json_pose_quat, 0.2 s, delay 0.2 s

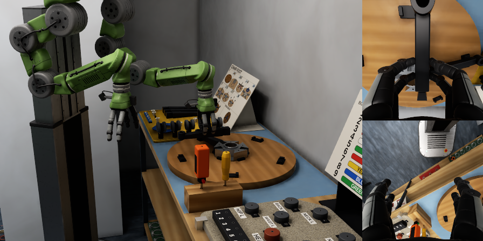R 267 -181 231, 0 0 -100, 0 100 0, 126, tips 18 -74 147, 18 74 147, -18 74 147, -18 -74 147. L 482 170 137, 5 4 -100, -52 86 1, 23, tips 19 19 145, 18 -21 145, -18 -21 145, -18 21 146. Base. Camera 966 -1565 782, -31 90 -32, 95 32 -1
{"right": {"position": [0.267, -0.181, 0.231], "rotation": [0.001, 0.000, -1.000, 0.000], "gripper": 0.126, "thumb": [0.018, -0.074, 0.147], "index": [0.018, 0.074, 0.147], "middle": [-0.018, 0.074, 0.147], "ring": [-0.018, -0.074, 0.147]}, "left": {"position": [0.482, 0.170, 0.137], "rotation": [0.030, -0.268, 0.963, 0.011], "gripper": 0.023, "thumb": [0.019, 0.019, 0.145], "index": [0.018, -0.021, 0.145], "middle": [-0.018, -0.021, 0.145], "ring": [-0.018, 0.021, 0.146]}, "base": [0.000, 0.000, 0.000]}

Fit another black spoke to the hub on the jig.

{"left": {"position": [0.464, 0.113, 0.112], "rotation": [0.028, -0.267, 0.963, 0.006], "gripper": 0.008, "thumb": [0.019, -0.009, 0.131], "index": [0.018, 0.020, 0.122], "middle": [-0.018, 0.020, 0.123], "ring": [-0.018, -0.021, 0.121]}}
